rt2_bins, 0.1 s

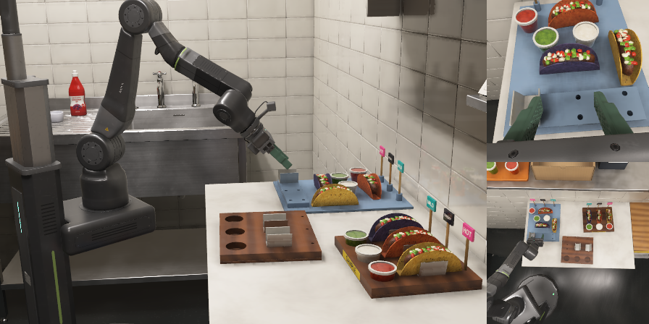R 408 -468 107, 57 -40 -72, -58 -82 0, 62. Base. Camera -702 -1663 561, 60 75 -27, 78 -63 -2

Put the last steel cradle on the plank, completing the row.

0 138 138 123 128 129 128 111 128 128 128
